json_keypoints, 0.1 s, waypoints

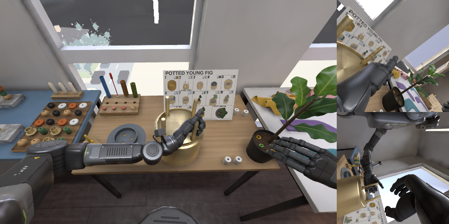R 287 -301 300, 75 51 -42, -15 75 64, 39, tips 14 20 124, 21 74 125, 4 74 126, -12 74 121, -28 76 109. L 390 -132 253, -7 -100 -1, -100 7 0, 0, tips 67 -95 79, 22 -58 86, 5 -59 91, -12 -54 85, -30 -56 82. Base. Head 3 46. Camera 83 3 684, 67 4 -74, 5 -100 0
{"right": {"points": [197.8, -362.6, 350.5, 292.0, -323.1, 280.9, 282.9, -278.6, 319.1], "thumb": [14.4, 19.8, 124.1], "index": [21.1, 74.0, 125.3], "middle": [3.6, 74.3, 125.5], "ring": [-12.2, 74.4, 121.2], "little": [-28.0, 76.4, 109.5]}, "left": {"points": [398.0, -12.3, 254.1, 380.2, -131.3, 253.3, 400.2, -132.7, 253.4], "thumb": [67.1, -94.7, 79.0], "index": [22.2, -57.9, 86.5], "middle": [5.0, -58.8, 90.7], "ring": [-11.9, -54.4, 85.4], "little": [-29.7, -55.7, 81.7]}, "base": [0.0, 0.0, 0.000], "head": [0.052, 0.803]}

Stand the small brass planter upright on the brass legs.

{"right": {"points": [197.7, -362.9, 350.8, 291.8, -323.6, 280.8, 282.7, -278.8, 319.2], "thumb": [14.4, 19.9, 124.1], "index": [20.3, 74.3, 125.2], "ring": [-12.2, 73.9, 121.2], "little": [-28.2, 75.9, 109.7]}, "left": {"points": [395.8, -14.8, 251.4, 378.0, -133.9, 251.6, 398.0, -135.2, 251.5], "thumb": [63.3, -95.8, 80.6], "index": [22.5, -50.4, 73.0], "middle": [5.0, -50.1, 76.0], "ring": [-12.1, -47.0, 70.8], "little": [-30.2, -54.9, 82.2]}, "base": [0.0, 0.3, 0.000], "head": [0.046, 0.805]}
